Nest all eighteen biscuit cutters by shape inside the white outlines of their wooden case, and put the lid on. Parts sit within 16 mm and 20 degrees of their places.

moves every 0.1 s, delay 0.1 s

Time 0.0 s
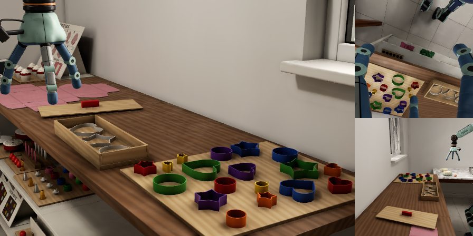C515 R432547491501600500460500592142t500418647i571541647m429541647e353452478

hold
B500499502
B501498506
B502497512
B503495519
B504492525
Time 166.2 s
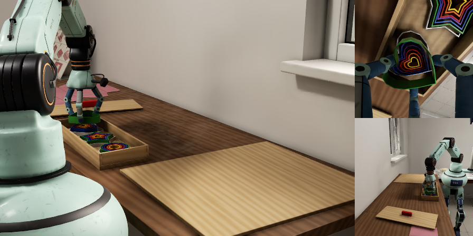C515 R421599641500600499415499448070t500458646i537521647m462522647e418500564

R500500500
R500501500
R500504500
R499506500500499499500
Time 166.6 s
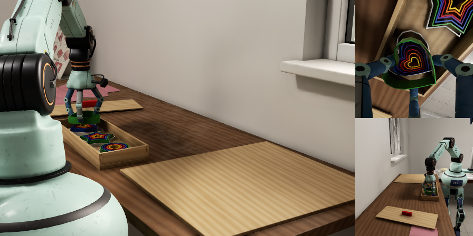C515 R420600641500600499415499448070t500458646i537521647m462522647e418500564

R499507501
R500508501
R500507500
R500506499
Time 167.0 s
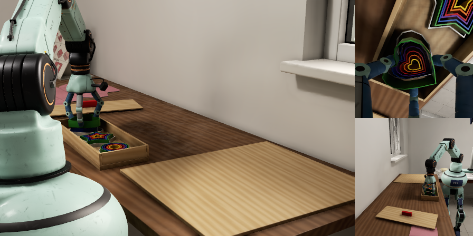C515 R420603641501600499415500447070t500458646i537521647m462522647e418502565

R500506499500501500500
R500505500
R500504500
R500504500
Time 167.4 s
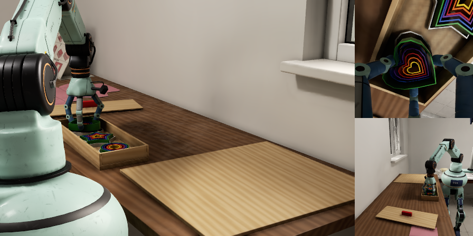C515 R420605641501600499415500448070t500458646i537521647m462522647e418503565

R500503500
R500502500t500504499i495496499m505496499
R500502500t500501500i498499500m502499500
Rt500499500i501501500m499501500
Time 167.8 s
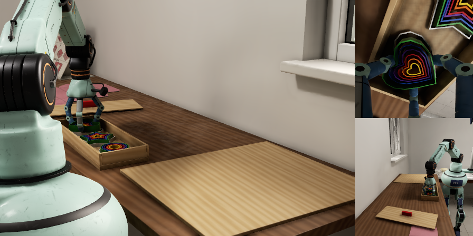C515 R420607641501600499415500448070t500457646i537521647m462521647e418504565

Rt500497500i503502500m497502500
Rt500496500i504502500m496502500
hold
Rt500498500m499501500
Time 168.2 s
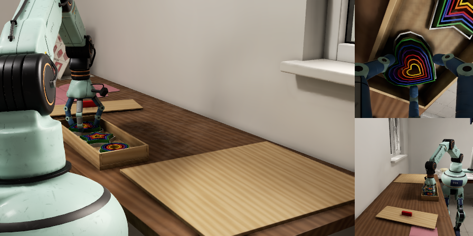C515 R420607641501600499415500448076t500455647i540523647m460523647e418504566

hold
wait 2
R500490500500502500500
R502480501500505500500
R509475503500517500500
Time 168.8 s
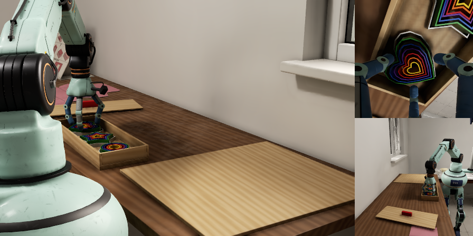C515 R420604641501600499414500450079t500453647i542524647m459524647e418503565

R518477505500529500500t500506500i495497500m505497500
R529482508500538500500t500512500i489494500m510494500
R538488511500543500500m510494500
R543494512500546499500t500504499i495497499m505497499
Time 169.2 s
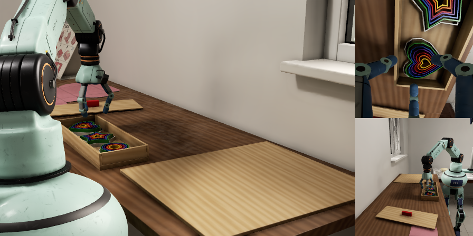C515 R430595644500600499400500494064t500461647i535520647m465520647e422500564

R543498512500545499500t500502500i497498500m503498500
R543500512501546499500t500503500i496498499m504498499
R543500512501545499500t500502500i499499500m501499500
R540501511501542500500t500503499i495498499m505497499
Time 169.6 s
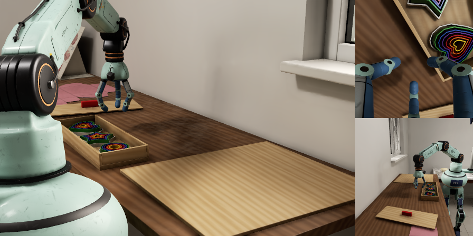C515 R449594649500600500420500560053t500465646i530517646m470517646e432508567

R535503510501538500500t500499500i501501500m499500500
R526506508500530500500
R515508505500520500500
R506506502500510499500
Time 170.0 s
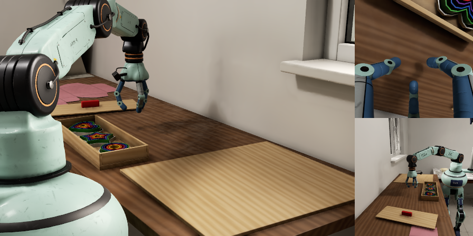C515 R462595653500600500459500591053t500465646i530517646m470517646e441520570

hold
R500500500
hold
hold
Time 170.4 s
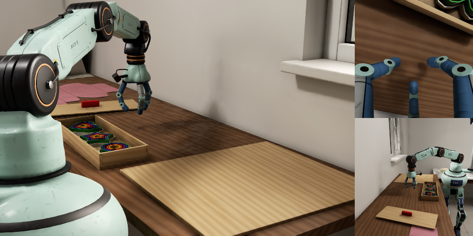C515 R463596653500600500464500593054t500465646i530518646m470517646e442522570

B505500500
B515500500
B526501500
R497502503500500500500 B536501499
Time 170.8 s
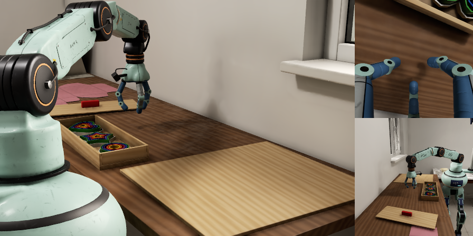C515 R462596656500600500464500593054t500465646i530518646m470517646e440522572

B545501499
B552501499
B558502500
B563502500
